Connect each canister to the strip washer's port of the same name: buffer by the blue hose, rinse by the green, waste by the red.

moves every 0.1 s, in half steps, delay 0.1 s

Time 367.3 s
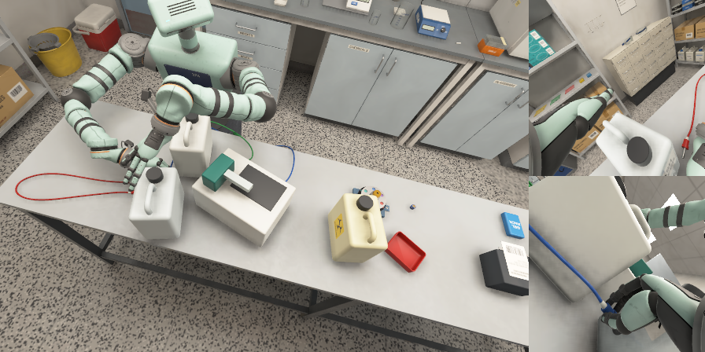C558 R432699365551584479585447494009t516526604i522548606m505549604e345683429 L434651347477597508534500594025t547413562i523379581m504371586e508644401

R502496504
hold
hold
hold
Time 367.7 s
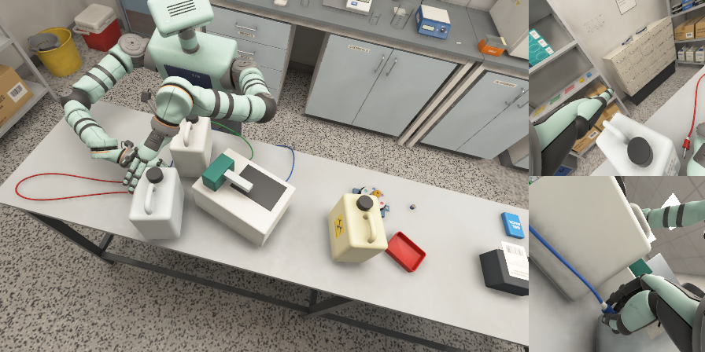C558 R432699365551584479585447494009t514526604i522547606m505549604e344684429 L434651346477597508534500594025t547413562i523379581m504371586e508644401

hold
R498496500t499512496i497492497m500497499
R498498498t499514495i497491496m500496498
R500498496t499516495i496490496m500495498
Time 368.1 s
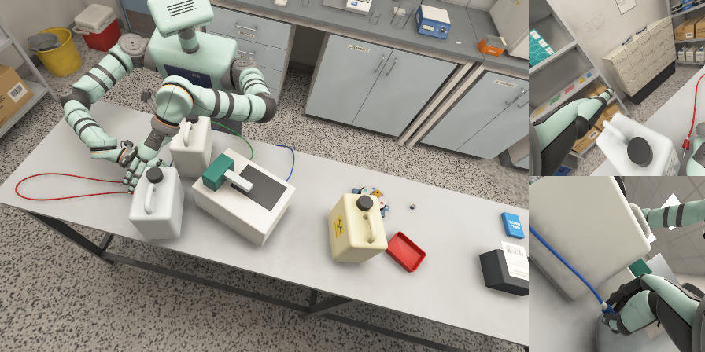C558 R432699365551584479585447494010t514526604i521548606m505550604e344683429 L434651346477597508534500594025t547413562i523379581m504371586e508644401

R501498494t499513496i497492497m500495498
R500498498t500504499i499497499m500498500
Rt500499500i501500500m500501500
R496492502t500498500i501501500m500502500
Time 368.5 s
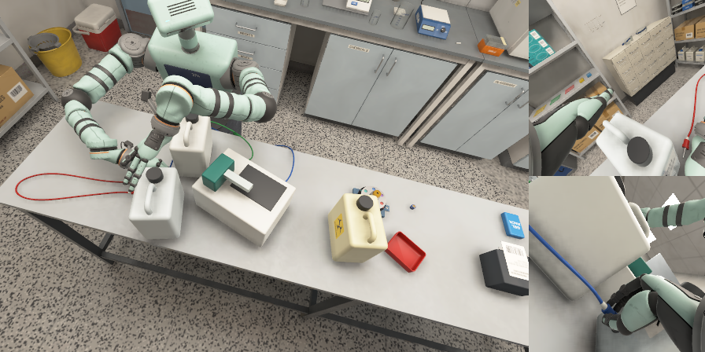C558 R432699364551584479585447494011t514525604i520548606m505550604e345684429 L434651346477597508534500594025t547413562i523379581m504371586e508644401

R492486503t500498500i501502500m500503500
R485482506496496500500t500498500i500503500m500503500
R479482510490492499500t500495500i500507500m500505500
R473488511486486500500t499497500i499508499
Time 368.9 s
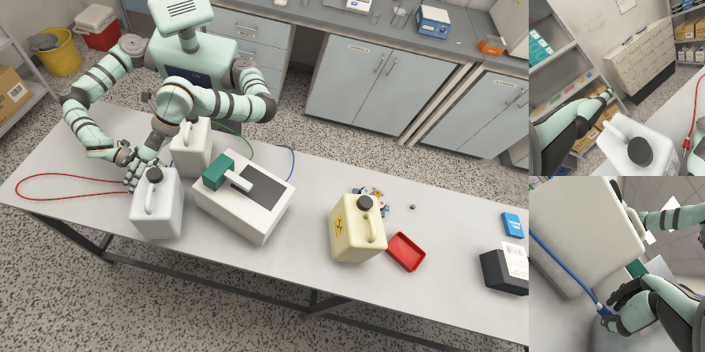C558 R430697365551583478585447496016t514523604i521551606m505553604e344683430 L434651346477597508534500594025t547413562i523379581m504371586e508644401

R471492511482482500500t499499500m500503500
R477494509484486498500i499503500m500502501e500526504
R485496508490490499500e504524502
R493496505
